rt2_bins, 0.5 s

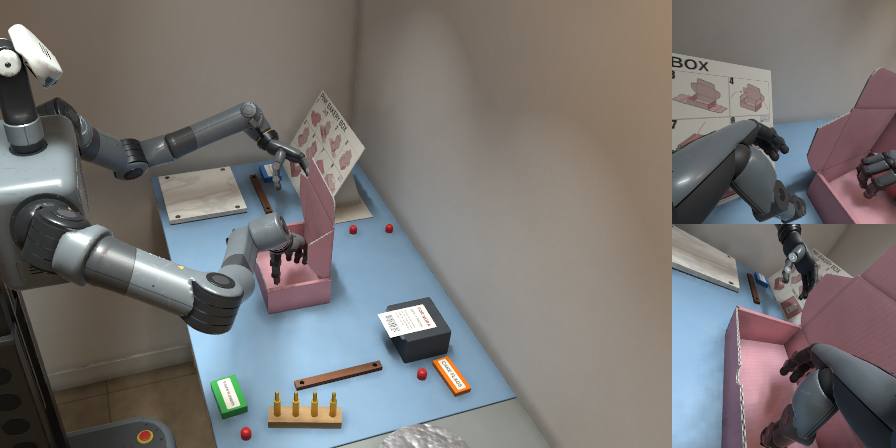R 558 17 917, 0 0 -100, 66 75 0, 73, tips 16 2 124, 28 91 125, 6 91 125, -17 92 121. L 645 262 992, -14 -75 -65, -98 19 0, 63, tips 17 -7 124, 27 -86 125, 6 -86 125, -16 -86 121. Base. Camera 228 -1265 2059, 27 75 -60, 95 -31 4

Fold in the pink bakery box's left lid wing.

0 129 128 93 128 128 128 62 128 128 128 128 128 128 128 128 128 128 128 128 127 113 123 128 128 128 89 128 128 128 128 128 128 128 128 128 128 128 128 128 128 128
